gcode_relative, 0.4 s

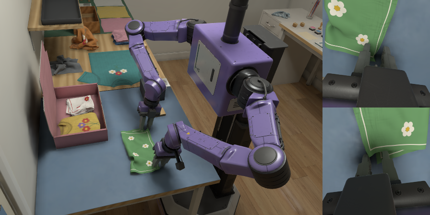R 366 -30 21, 21 12 -97, 98 -2 21, 25. L 367 186 24, 20 -21 -96, -98 2 -21, 25. Base. Camera 631 825 896, -28 -71 -64, -95 31 7

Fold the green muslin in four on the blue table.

T1 G91 G1 X0.1 Y-3.2 Z15.9 A-0.1 B4.3 C-1.7 S28.1
T2 G91 G1 X1.3 Y2.7 Z18.1 A0.6 B4.1 C-0.1 S28.3
